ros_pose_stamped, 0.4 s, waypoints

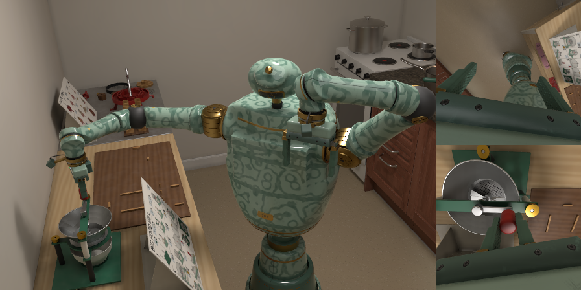R 425 -582 264, 1 -1 -100, -54 -84 0, 26. L 356 233 545, 7 0 -100, 0 -100 0, 110. Base. Camera 1338 611 1168, -74 -49 -47, -52 85 -6
right_pose: {position: {x: 0.4252, y: -0.5822, z: 0.2639}, orientation: {x: 0.959, y: -0.283, z: 0.007, w: 0.004}}
right_gripper: {position: 0.0260}
left_pose: {position: {x: 0.3561, y: 0.2326, z: 0.5446}, orientation: {x: 0.999, y: 0.002, z: 0.034, w: 0.001}}
left_gripper: {position: 0.1100}
base: {forward: 0.0000, left: 0.0000, turn_left: 0.000}

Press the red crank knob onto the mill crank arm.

right_pose: {position: {x: 0.4288, y: -0.5843, z: 0.2580}, orientation: {x: 0.959, y: -0.283, z: 0.011, w: 0.006}}
right_gripper: {position: 0.0164}
left_pose: {position: {x: 0.3558, y: 0.2326, z: 0.5447}, orientation: {x: 0.999, y: 0.002, z: 0.034, w: 0.001}}
base: {forward: -0.0001, left: -0.0001, turn_left: 0.000}
